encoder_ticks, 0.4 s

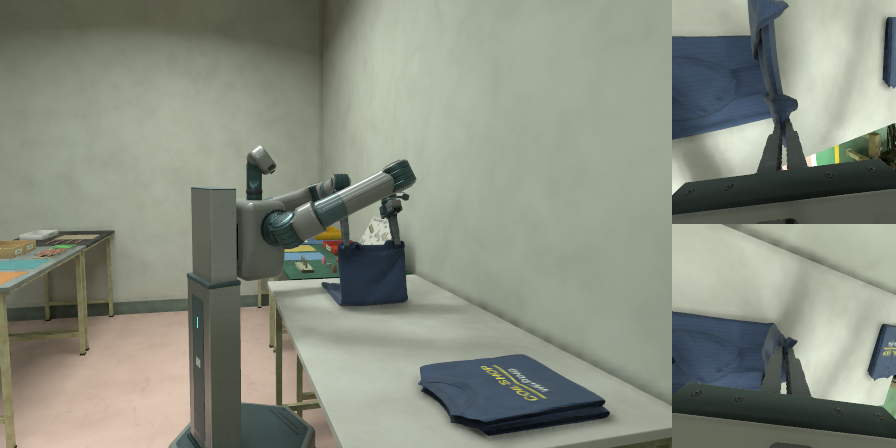R joints 125 36 -114 104 -71 102 80, 556 -286 248, -7 -35 -93, -34 -87 35, 8. L joints 103 -1 -75 109 106 -78 92, 355 -207 249, -12 -33 -94, -34 -87 35, 8. Torso joints 610. Base. Camera -736 -1637 520, 59 80 -11, 81 -59 1
3469,2461,755,3232,1244,3210,2962,8,3224,2032,1190,3287,3256,1159,3092,8,610,0,0,2048

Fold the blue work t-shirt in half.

3448,2374,736,3183,1250,3201,2980,6,3179,2118,1194,3351,3241,1179,3066,7,611,0,0,2048
